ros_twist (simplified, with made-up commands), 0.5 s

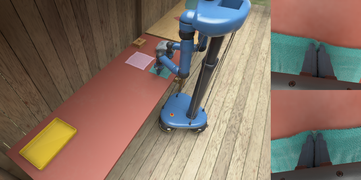R 322 -112 818, 0 0 -100, -100 2 0, 6. L 326 111 817, 0 0 -100, 100 -2 0, 6. Base. Camera -254 1407 2055, 39 -57 -73, -84 -54 -3

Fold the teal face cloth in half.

right_twist: {linear: {x: -0.002, y: -0.002, z: 0.084}, angular: {x: 0.00, y: -0.09, z: 0.00}}
right_gripper: {position: 0.007}
left_twist: {linear: {x: -0.002, y: 0.003, z: 0.084}, angular: {x: 0.00, y: -0.09, z: -0.02}}
left_gripper: {position: 0.007}
cmd_vel: {linear: {x: 0.000, y: 0.000}, angular: {z: 0.000}}
